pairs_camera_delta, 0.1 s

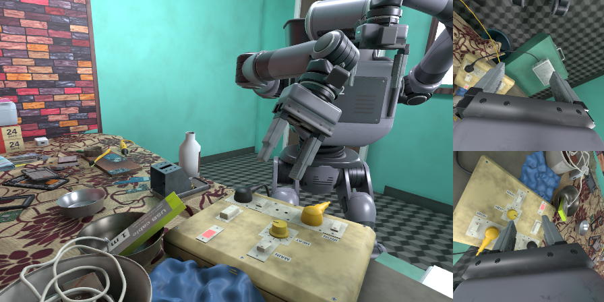R 90 20 464, -46 89 -8, -87 -46 -19, 54. L 343 -163 664, -3 96 28, 100 5 -7, 94. Camera 1053, 3 -96 -28

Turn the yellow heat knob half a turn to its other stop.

R: position x=-1 y=+20 z=-2 rotation rx=-10.1 ry=+18.9 rz=-1.6 grip=-8 | L: position x=+0 y=+0 z=+0
